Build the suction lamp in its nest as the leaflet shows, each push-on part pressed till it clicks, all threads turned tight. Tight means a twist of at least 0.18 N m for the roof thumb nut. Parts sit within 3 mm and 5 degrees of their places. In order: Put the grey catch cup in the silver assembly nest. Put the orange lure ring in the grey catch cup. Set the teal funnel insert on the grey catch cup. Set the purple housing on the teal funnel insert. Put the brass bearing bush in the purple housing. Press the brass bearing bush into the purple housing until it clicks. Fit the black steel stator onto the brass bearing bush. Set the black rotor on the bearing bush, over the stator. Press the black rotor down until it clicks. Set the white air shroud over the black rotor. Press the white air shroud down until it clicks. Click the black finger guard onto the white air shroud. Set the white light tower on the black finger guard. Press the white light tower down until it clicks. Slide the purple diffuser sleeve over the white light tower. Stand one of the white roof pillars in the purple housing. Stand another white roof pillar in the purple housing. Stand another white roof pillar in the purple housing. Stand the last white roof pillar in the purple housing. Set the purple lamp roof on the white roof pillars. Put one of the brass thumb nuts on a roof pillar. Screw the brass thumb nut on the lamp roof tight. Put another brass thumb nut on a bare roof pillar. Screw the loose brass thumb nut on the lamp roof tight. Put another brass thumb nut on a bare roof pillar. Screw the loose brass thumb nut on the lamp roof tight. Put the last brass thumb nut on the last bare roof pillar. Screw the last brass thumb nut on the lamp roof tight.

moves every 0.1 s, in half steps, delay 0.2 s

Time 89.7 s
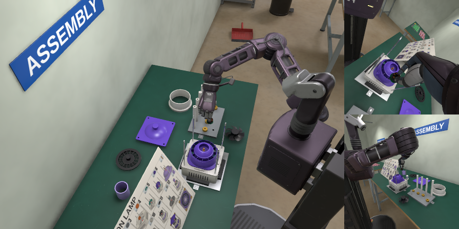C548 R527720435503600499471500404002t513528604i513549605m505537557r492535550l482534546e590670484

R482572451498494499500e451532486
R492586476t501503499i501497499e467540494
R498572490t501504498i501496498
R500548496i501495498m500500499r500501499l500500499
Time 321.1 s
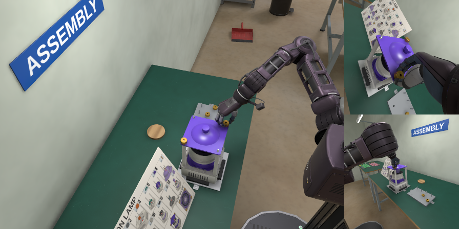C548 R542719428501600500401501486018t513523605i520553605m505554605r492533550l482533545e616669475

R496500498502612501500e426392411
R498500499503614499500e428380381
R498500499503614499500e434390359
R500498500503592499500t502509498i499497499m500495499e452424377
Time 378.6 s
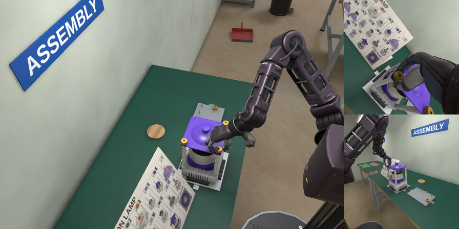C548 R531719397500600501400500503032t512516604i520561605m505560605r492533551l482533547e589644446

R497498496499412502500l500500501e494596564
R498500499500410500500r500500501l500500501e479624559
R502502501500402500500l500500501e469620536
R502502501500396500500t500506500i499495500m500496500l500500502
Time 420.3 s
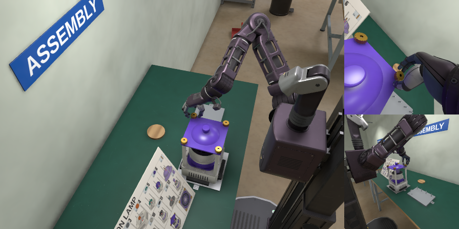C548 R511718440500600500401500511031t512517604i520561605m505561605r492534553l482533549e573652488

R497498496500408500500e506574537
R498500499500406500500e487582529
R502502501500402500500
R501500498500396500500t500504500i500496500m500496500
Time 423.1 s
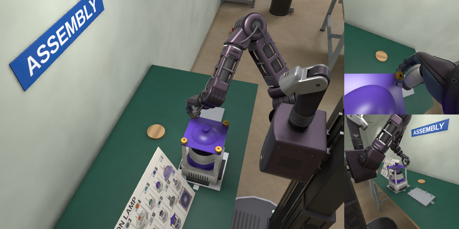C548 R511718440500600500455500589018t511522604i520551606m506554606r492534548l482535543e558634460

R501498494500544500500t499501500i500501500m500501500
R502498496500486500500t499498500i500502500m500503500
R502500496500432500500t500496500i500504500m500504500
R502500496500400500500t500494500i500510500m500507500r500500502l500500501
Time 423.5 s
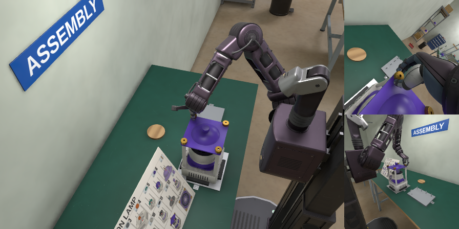C548 R511718440500600500514500599019t512521604i520552606m506555606r492534547l482535543e552633447

R502500496501390498500t501495500i500508500r500499503l500499503
R502498496501390498500t501500500m500503499r500500506l501498505e548528609
R500500496498388499500l500499503e547564642
R499500497497390501500r500500503l500500503e552590645
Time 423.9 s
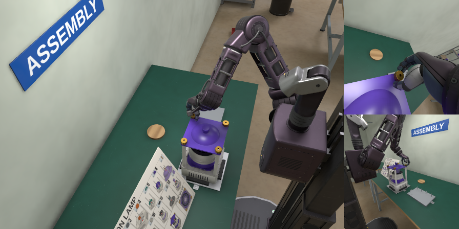C548 R511718440500600500452500588032t512516604i520560606m506561606r492534549l481535544e560632456

R500500500499390502500r500500502l500500501e561598627
R501500498500392500500r500500502l500500501e560598602
R502500496500396500500l500500501
R499500497500398500500
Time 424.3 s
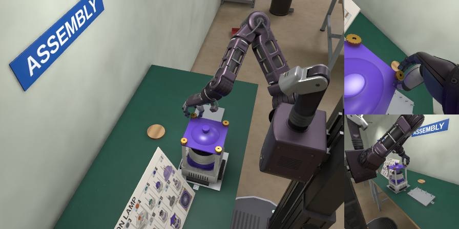C548 R511718440500600500403500523032t512518604i520562606m506562605r492534554l482533548e571649485

R499498497499406502500l501499502e518566536
R499498497499410502500e497580532
R500502500500404500500e478580522
R500502500500398500500t500502500i500496499m500498500
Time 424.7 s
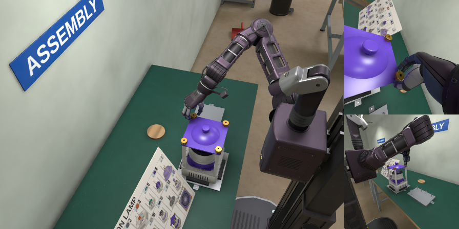C548 R512718439500600500413500451031t512518604i520562606m506562605r492534555l482533549e579664497

R501500498500394500500t500505500i500493499m500496500
R502500496502390501500i500494500m500496500
R500500496499420502500t500504500i500496500m500496500
R500498496500464500500t500504500i500496500m500496500
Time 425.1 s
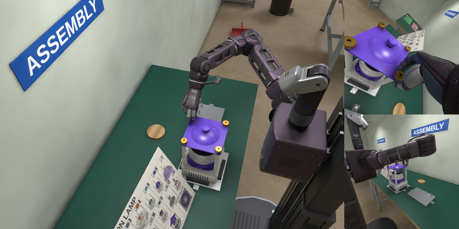C548 R512718440500600500468500405027t512520604i520558605m506560605r492534555l482532550e571677499

Rt500499500i500495500m500496500
Ri500497500m500496500
R502500496500502500500t500505499i499499500m499499500
R501500498500534500500t501512498i499498499m499498499r500500498l500500498e529488510
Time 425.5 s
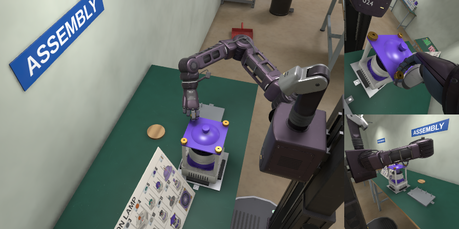C548 R512718440500600500504500400020t513521605i521553605m506555605r492534555l482532550e564679496

R500500500502578501500t502518495i499495498m499495498
R501500498502600501500m500494497r500500497l501500498
R500500496499604502500t501515496i498491498m500492497l501500498e558472514
R498498495499602502500t501514496i498491497m500491497r500500498
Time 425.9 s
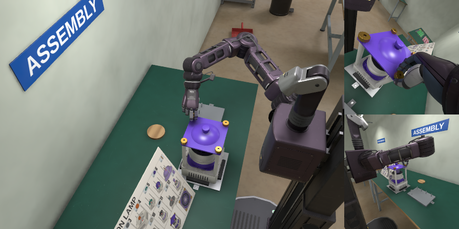C548 R512718440500600501477501403018t513524604i520553605m505555605r492534554l482532549e570677498

R499498497498596499500r500500498l500500498
R499500497498598499500m500492497r500500498l500500498e503458486
R498500499500600500500
R498498499500604500500r500500498l500501498
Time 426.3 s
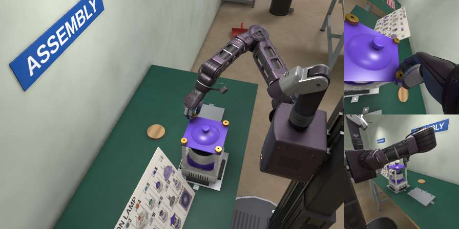C548 R512718439500600500417500444018t512524604i520553605m505555605r492534552l483533547e578670499

R498498499500606500500e442436446
R497500496500610500500e437400412
R499500497500612500500r500501498l500501499e443380377
R500498500502614501500e452386355
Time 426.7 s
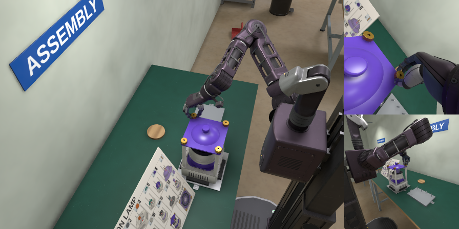C548 R511718440501600500401501517018t512524604i520553605m505555605r492534549l482533544e570659491

R500498500502614501500e458414353
R500498500500612500500e461446368
R502498501499612502500t503515496i499493498r499501499l500501499e461476395
R503498499502604501500t502512497i499495499m500494498
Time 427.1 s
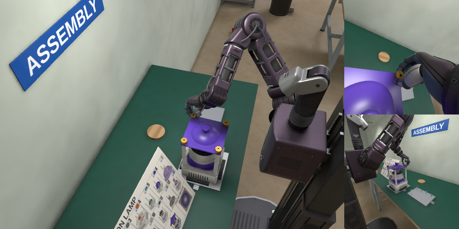C548 R511719440501600500446500584018t512524604i520552605m505555605r492534548l482534543e559636463

R501500498500562500500t501504499i500498499m500498499r500501500l500500501
R501500498500514500500t499499500i500501500m500501500r501499501l500499501
R503498499500458500500t500497500i500503500m500503500
R501498498500412500500t500495500i500505500m500505500e538486535
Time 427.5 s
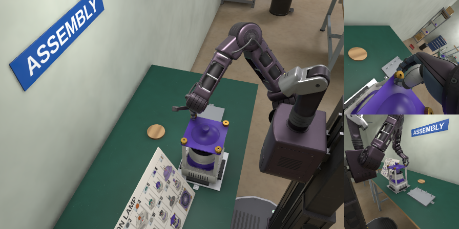C548 R511719440500600500512500599018t512523604i520553605m506556605r491535547l482535543e552634448

R502500496500392500500t500495500i500507500m500505500r500500502l500500501
R502500496500388500500t500496500r499501504l501498503e551510586
R502500496500388500500t501499500r499500504l501499504e549544624
R500500496500388500500l500500503e550576644
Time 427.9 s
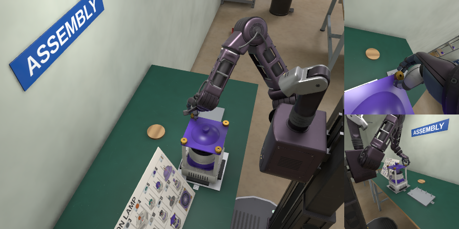C548 R511718440500600500462500592028t512518605i520558605m506560605r492534548l482534544e558632455

R499500497500390500500r500500502l500500503e553602643
R499500497500390500500r500500502
R501500498500396500500
R502500496500404500500r500500502l500500501
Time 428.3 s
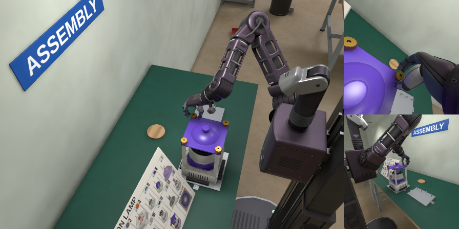C548 R511718439501600500406500533032t513517605i520561605m506561605r492534553l482533548e569646482

R500500496500408500500e529556539
R499500497500410500500e510576539
R498500499500410500500e491590536
R500500500500400500500r500499500e471584521
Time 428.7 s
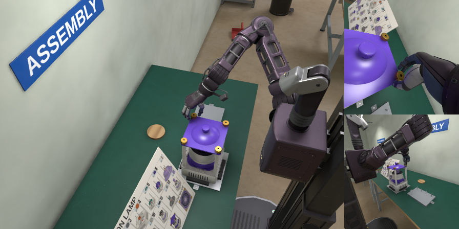C548 R512718439500600501408501461032t513517605i520561605m506561605r492534555l482533550e579660495

R502500501500390500500t500505500i499495500m500495500
R502500496500388500500
R501500494499398502500t500505500i500495500m500495500
R500500496497438501500t500505500i500495500m500494500
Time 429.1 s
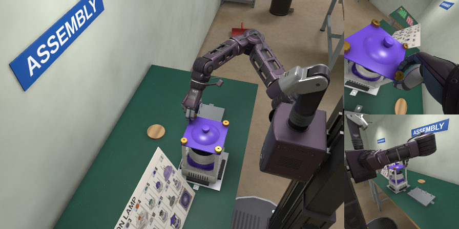C548 R512718440500600501457501410030t513518605i520560605m506560605r492534555l482533550e573676499

R501500498500478500500t499500500i500495500m500495500
Ri500495500m500494500
Rt499504499i500499500m500498499
Rt500511498i500498499m499496498r500500499l501500499
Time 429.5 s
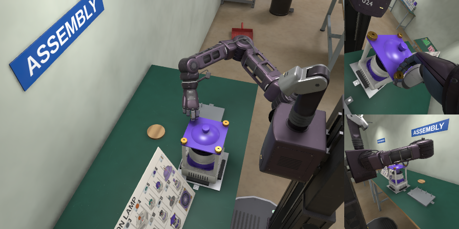C548 R512718440500600499504499400020t514521605i520554606m506554606r492533555l482533550e564680496

R501500498t501517496i499496498m499495497r500500497l501500498
R501500498t501518495i499494498m499493497e503490499
R501500498i499493498m500491497l501500498e504490500
Rr500500498l501500498e502500501
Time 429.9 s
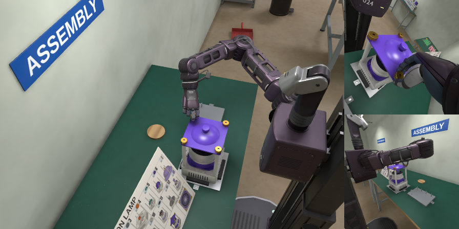C548 R512719440500600500504500400018t514522605i520553605m505553606r492533554l482533549e564680496

Rr500500498
Rm500491496r500500498l500500498
hold
R499500497500530500500r500500498l500500498
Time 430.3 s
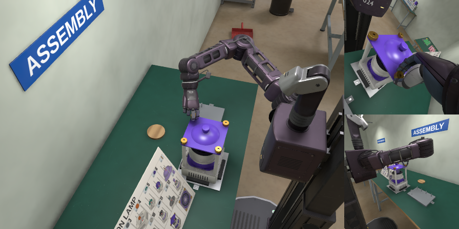C548 R512719440500600500504500400017t514523605i520552605m505554606r492533551l483533546e564679496

R499500497502574501500
R501500498502600501500e566474520
R501500498500602500500
R499500497500602500500r500501499l500501499
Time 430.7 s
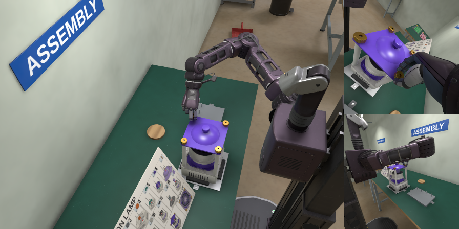C548 R512719440500600501469501405017t513523605i520552605m506554605r492533549l482533544e569678498

R499500497499598502500
R499500497499598502500
R499502497498600499500
R498500499500602500500t502516495i498493498r499501499l500501499e462454469
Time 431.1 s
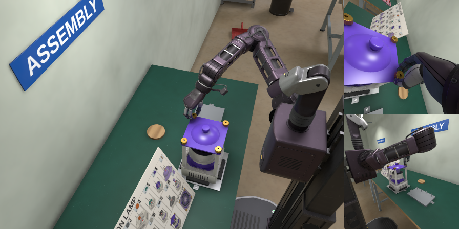C548 R512719440500600501413500451017t513523605i520552605m506554606r492534548l482534543e578671499

R498500499500606500500e445434450
R499500497500608500500e437404417
R499502497500612500500e438382383
R501502498501612498500r500501500e449382358
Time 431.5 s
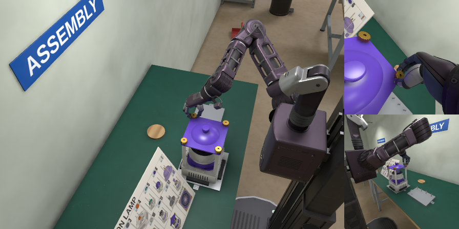C548 R511719440500600500403500525017t513523605i520553605m506554605r491535547l482535543e571660492

R500500500501614498500e457402346
R500500500502614501500e461436359
R502500501502614501500e458476396
R502500501500606500500t502513496i499494498m499492497e460498428
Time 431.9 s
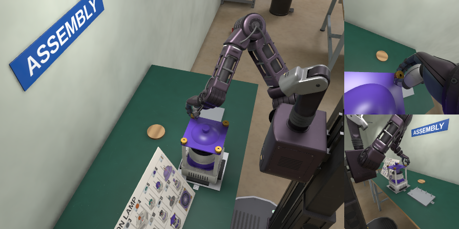C548 R511719440501600500453500588017t513523605i520552605m506554605r491535547l482535543e559637464

R501500498500568500500t501505499i500498499m500497499
R501500498500520500500t500499500i500501500m500501500
R501500498500462500500t500497500i500503500m500503500
R501500498500416500500t500496500i500505500m500505500e537486532
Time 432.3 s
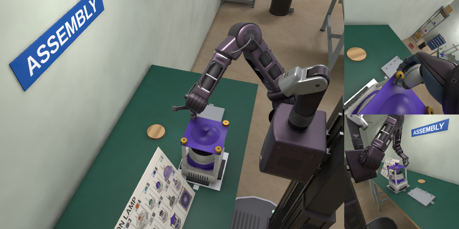C548 R511719440500600500513500599019t513522605i520553605m505554606r491536547l482535542e552634448

R502500496500394500500t500495500i500508500m500507500r500499503l500499501
R502498496500388500500t499496500i500506500m500505500l500498504e549510590
R500498496498388499500t499499500r500498504l500499503e549538621
R499500497498390499500r500499505l501499505e549574642
